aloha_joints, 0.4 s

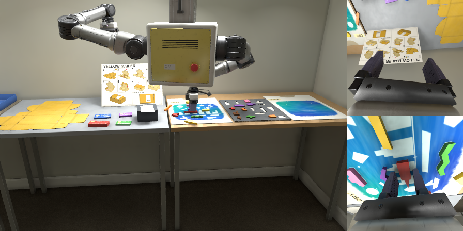R joints 76 15 -118 114 63 -68 2, 334 -15 39, 0 0 -100, -97 -26 0, 36. L joints 6 102 12 108 108 -103 21, 366 515 446, 0 0 -100, 0 100 0, 94. Torso joints 389. Base. Camera -1267 -189 613, 92 17 -36, 18 -98 -1
[0.106, 1.788, 0.212, 1.886, 1.883, -1.799, 0.363, 1.00, 1.332, 0.270, -2.053, 1.992, 1.107, -1.191, 0.038, 0.39, 0.389, 0.000, 0.000, 0.000]

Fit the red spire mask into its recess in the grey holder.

[0.105, 1.789, 0.212, 1.885, 1.884, -1.798, 0.363, 1.00, 1.308, 0.263, -2.064, 1.959, 1.088, -1.177, 0.028, 0.39, 0.389, 0.000, 0.000, 0.000]
